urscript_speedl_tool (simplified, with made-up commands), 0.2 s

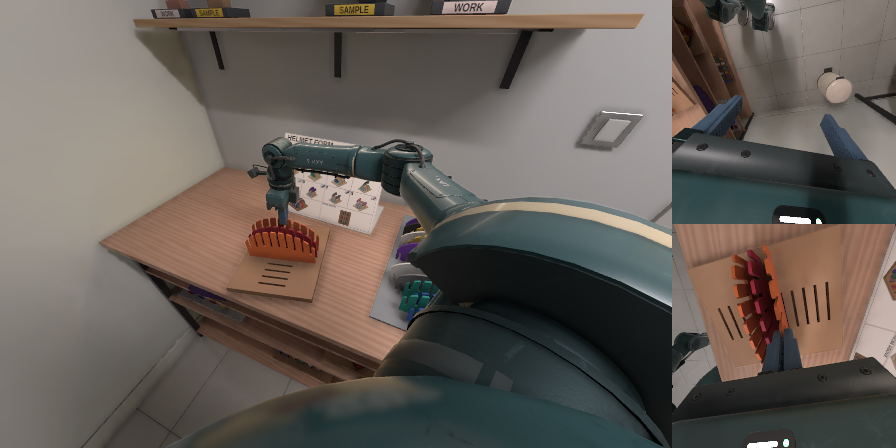R -155 439 534, -9 100 1, 15 0 99, 3. L -404 126 -147, -1 100 0, -71 0 -71, 110. Base. Head -45 41. Camera 584, 0 65 76, 100 0 0

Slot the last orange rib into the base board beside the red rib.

right: speedl(in_tool([0.000, 0.000, 0.029, 0.00, 0.00, 0.00]), a=5)
right: rq_move(255)
left: speedl(in_tool([0.000, 0.000, 0.000, 0.00, 0.00, 0.00]), a=5)
left: rq_move(0)
set_base([0.000, 0.000, 0.00])
set_head([0.00, 0.00])
